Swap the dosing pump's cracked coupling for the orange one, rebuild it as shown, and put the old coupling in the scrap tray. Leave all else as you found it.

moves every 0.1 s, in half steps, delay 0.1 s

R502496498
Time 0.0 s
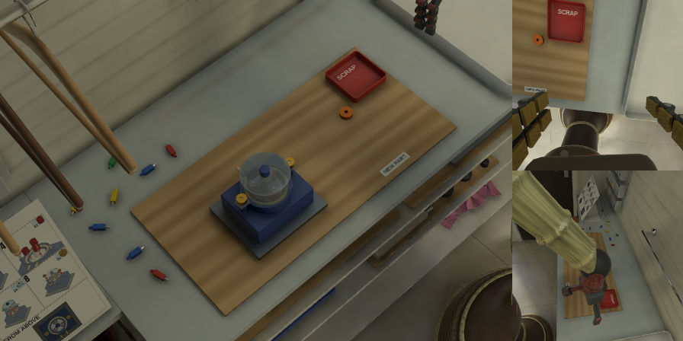C557 R574820557499600501563500577132e616674498

R488498488500490500500
R467502468500476500500
R451504455500466500500
R444504450500462500500
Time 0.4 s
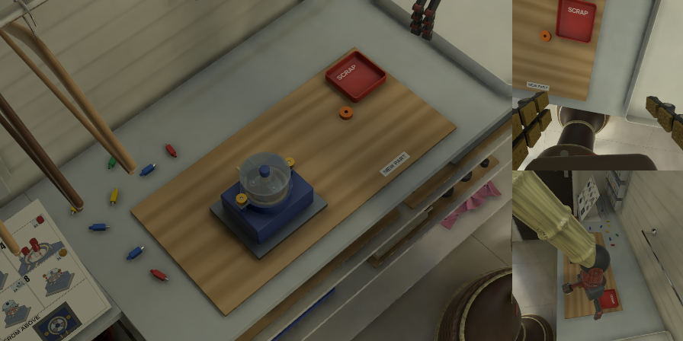C557 R570821553500600501554500584132e614674497

R444502448500462500500
R444502450500462502500
R446502451498462502500
R446502451498462500500
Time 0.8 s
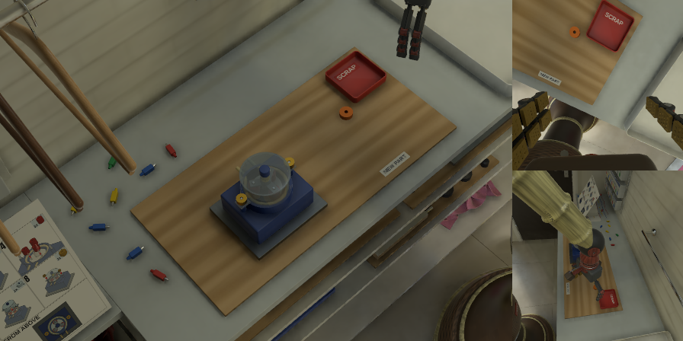C557 R557822542500600501528499596132e608674493

R444502452498462500500
R444504450500460502500
R444504450500460502500
R446504451498462502500
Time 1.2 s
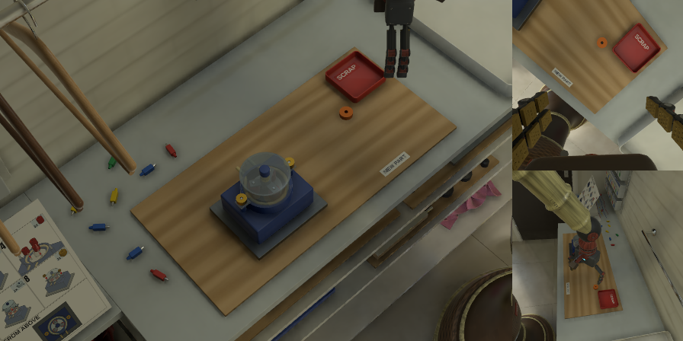C557 R544823531500600501499499600132e601676489

R445502454498462502500
R447504453498462502500
R446504451498462500500
R446504451498462500500
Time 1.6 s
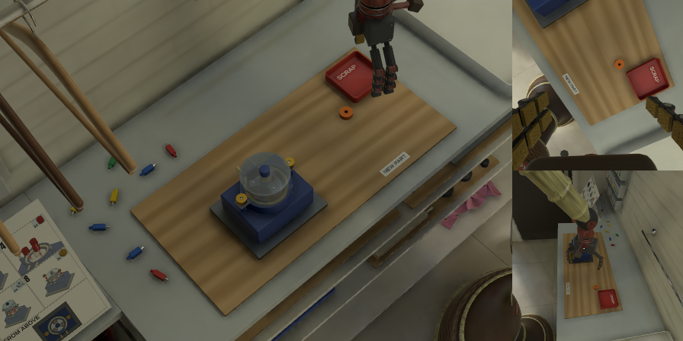C557 R532825521500600501471499596132e595678485

R444502452498460502500
R444504452498462502500
R446502451500462502500
R446504451500462502500
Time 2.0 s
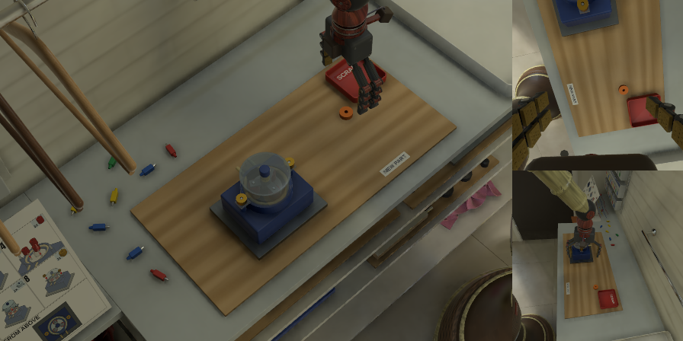C557 R519826510500600500445500583132e587681480

R444504452498462502500
R444504452498462500500
R444504452498460500500
R446504451500460502500
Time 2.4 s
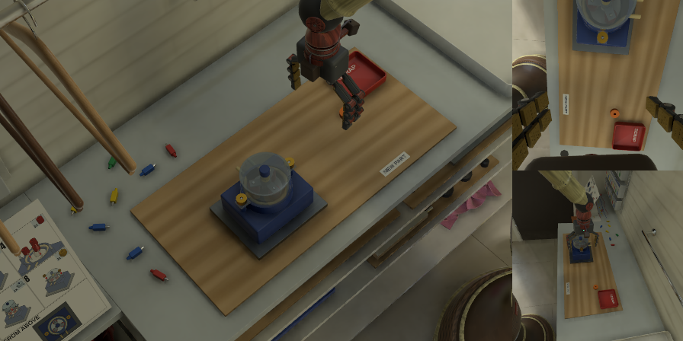C557 R507828500500600500423500564132e580685476

R446504451500462502500
R446504451498462502500
R444504452498462502500
R445504454498462502500
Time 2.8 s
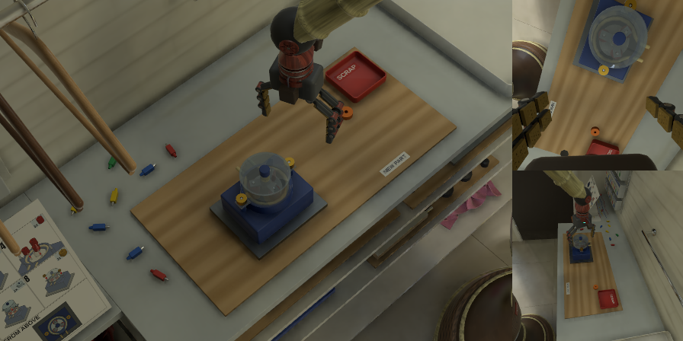C557 R494829489500600500408500539132e573690471

R447506453500462500500
R446508451500462500500
R451508455498464502500
R460508461498470502500
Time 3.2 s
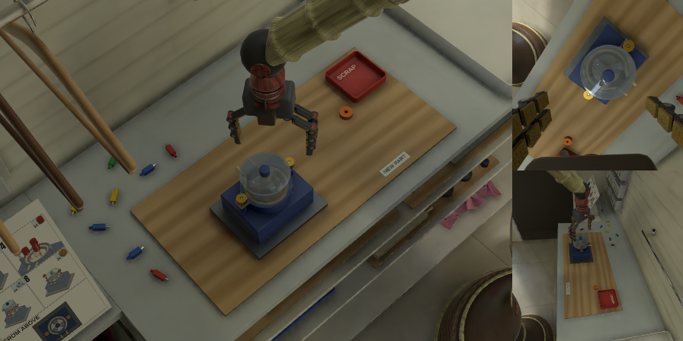C557 R482831479501600501401501511132e565697466

R476504475498480502500
R491500491
R500496500
hold
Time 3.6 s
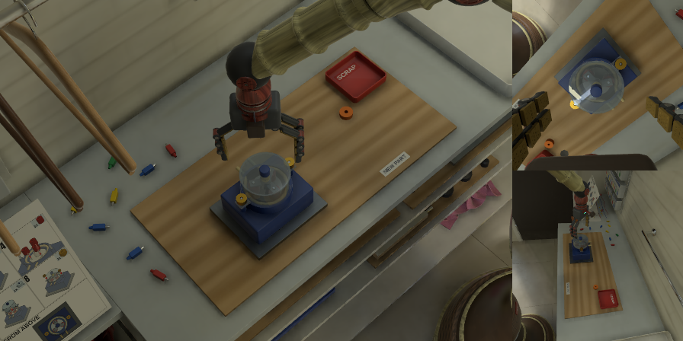C557 R477833475500600500400500499132e561701463

hold
hold
hold
R504494501
R506492501
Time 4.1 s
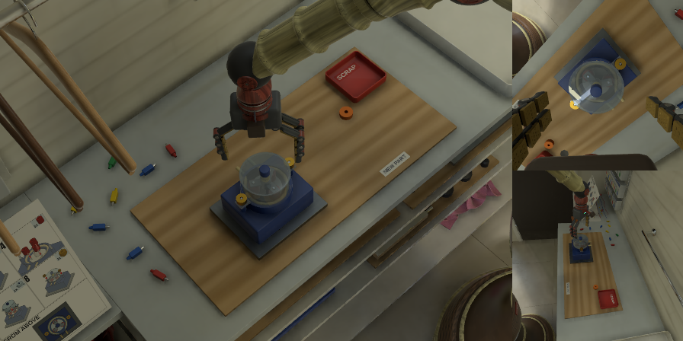C557 R477833475500600500400500499132e561701463

hold
hold
hold
R501520510
R503546522500498500500
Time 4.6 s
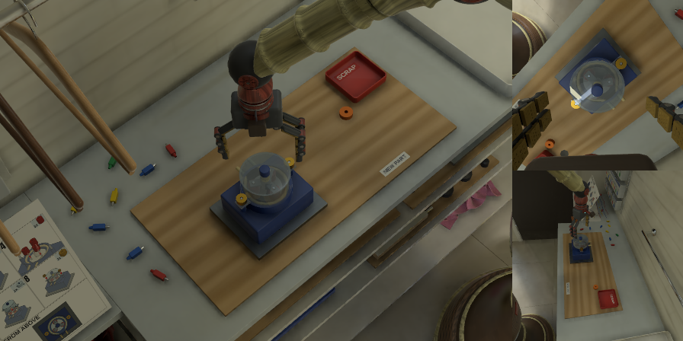C557 R477832475500600500400500499132e562700464

R506562527
R504560524
R504562514
R505562503
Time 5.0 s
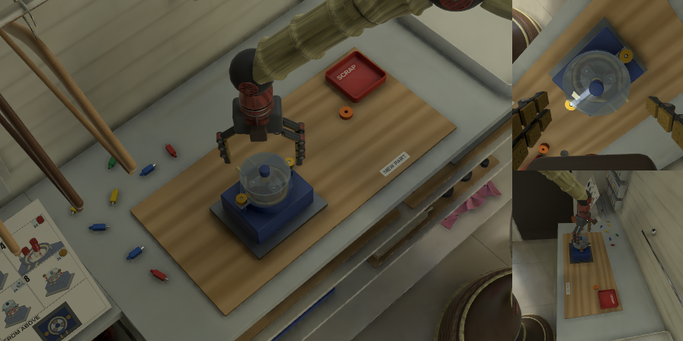C557 R477844480500600500400500498132e557708467

R504554499
R504544499
R496524503
R492506503
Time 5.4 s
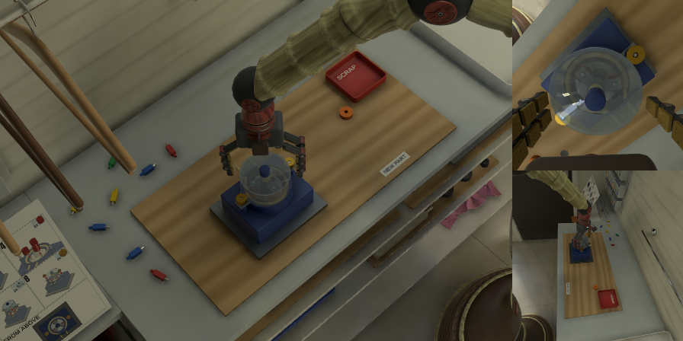C557 R477857480500600500400500498132e553715468

R492494501
hold
hold
R498494512
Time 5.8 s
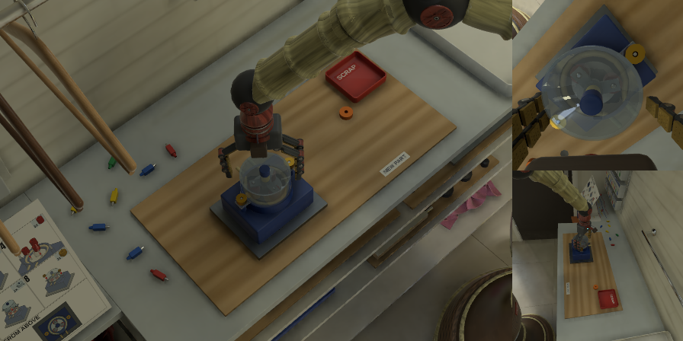C557 R476858481500600500400500498132e552717468

R498494525
R497494535
R497494537
R497494537
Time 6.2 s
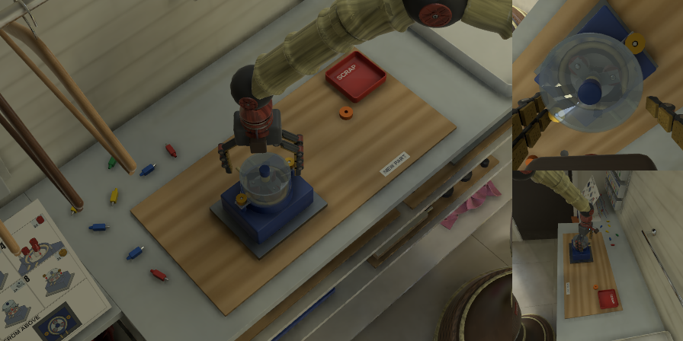C557 R476859484501600500400501499132e552718470

R499494533
R503492522
R508494501
R510494460
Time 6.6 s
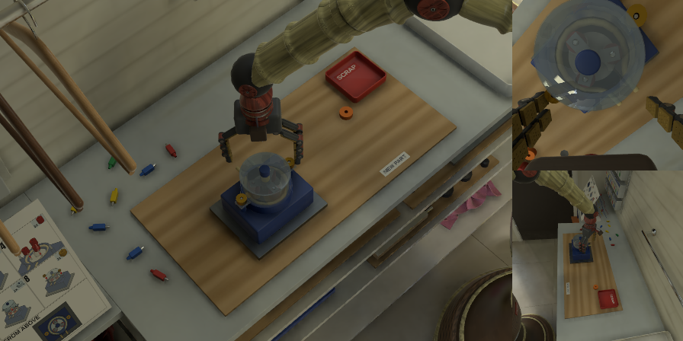C557 R476858491500600500400500498132e553719473

R509494426
R501494441
R495498482
R494498517
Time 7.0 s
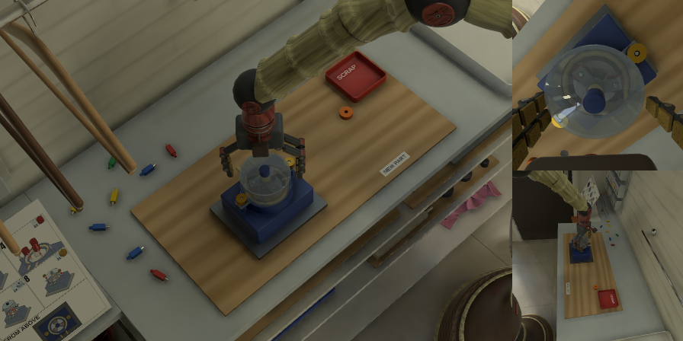C557 R477858480500600500400500498132e553716467

R498498531
R497496537
R497496537
R497494535
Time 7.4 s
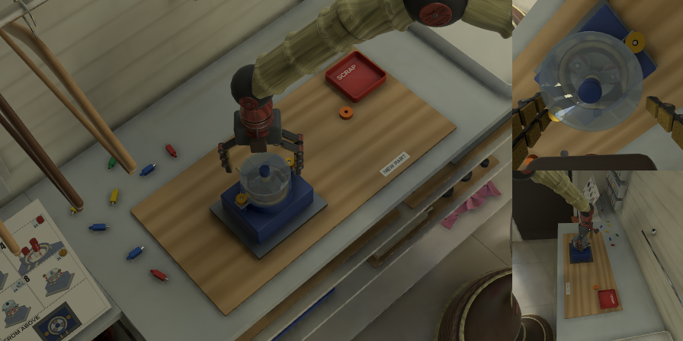C557 R476858485500600500400500499132e552718470

R499494533
R503492522
R508494503
R510494460
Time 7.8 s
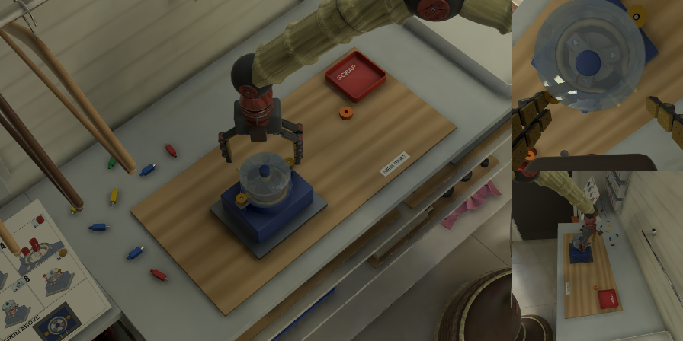C557 R476858490500600500400500498132e553719473

R510496428
R502496443
R495496482
R494496517
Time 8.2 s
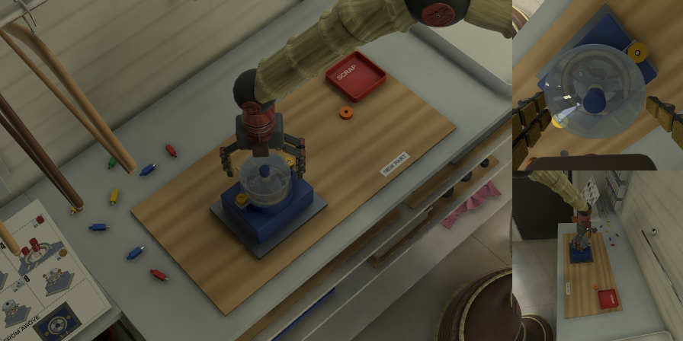C557 R477858480500600500400500498132e553717467

R498496531
R497496535
R497496535
R497496535
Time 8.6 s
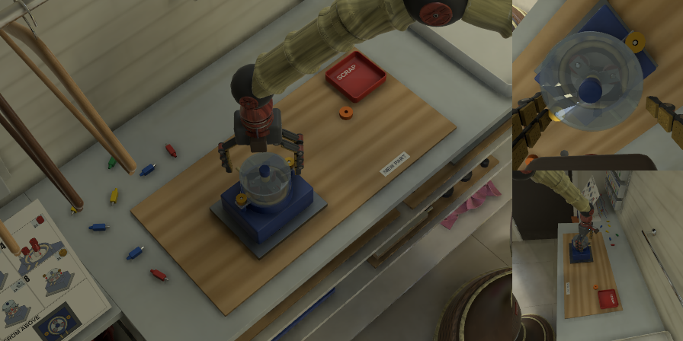C557 R476858485500600500400500499132e552718470

R499494533
R504494524
R509494505
R510494460
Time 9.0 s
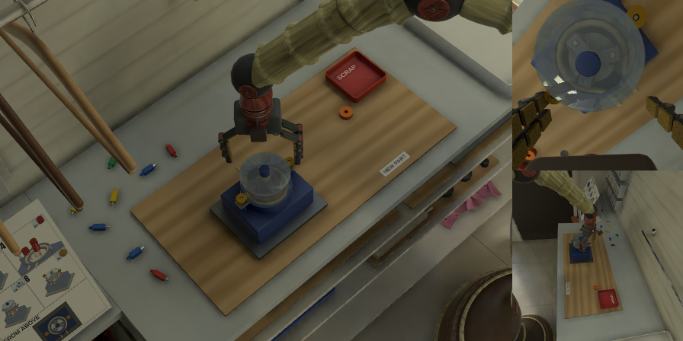C557 R476858490500600500400500498132e553719473

R507494426
R501496441
R495496482
R494496517
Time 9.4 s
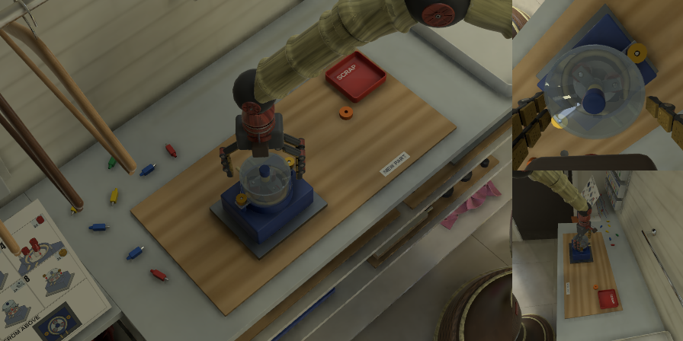C557 R477858480500600500400500498132e553717467

R499498533
R497496537
R497496535
R499496533
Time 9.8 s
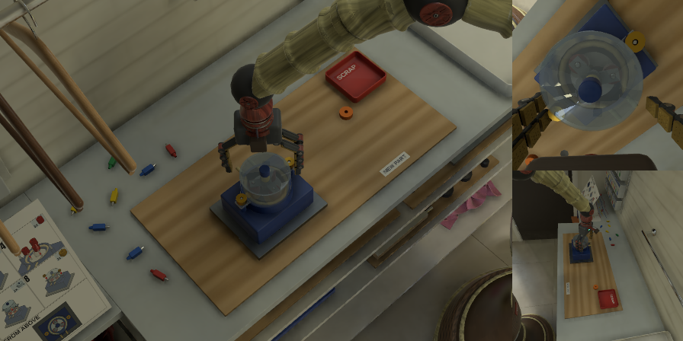C557 R476858485500600500400500499132e552718470

R499494533
R504494524
R509494505
R511494462
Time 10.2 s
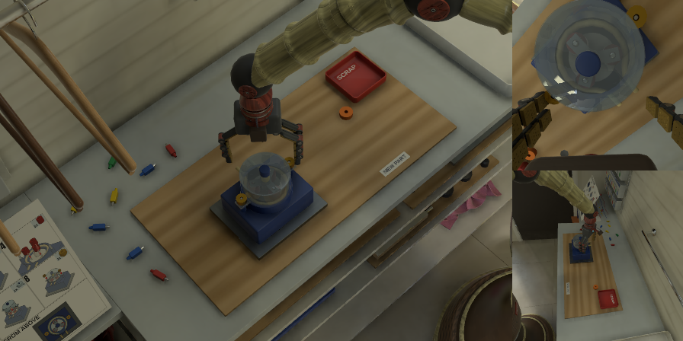C557 R476858490500600500400500498132e553719473

R507494426
R501496441
R495496481
R495496505
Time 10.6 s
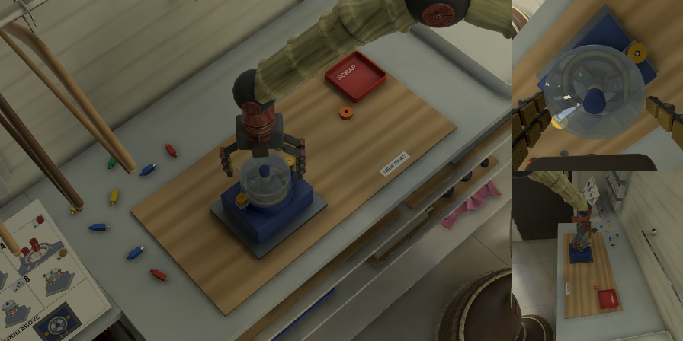C557 R477858480500600500400500498132e553717467

hold
R499496504
hold
R498496502
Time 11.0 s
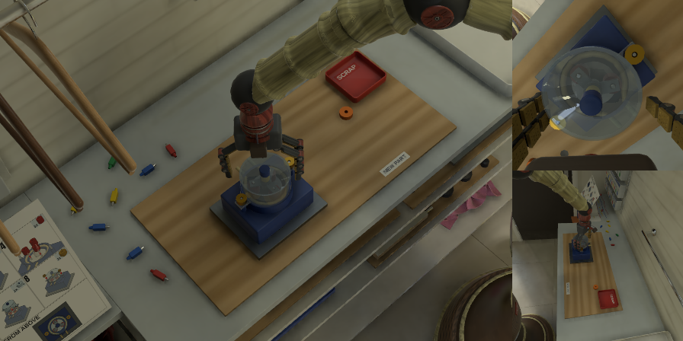C557 R476858480500600500400500499132e552717468

R498496514
R498496527
R497496537
R497496537
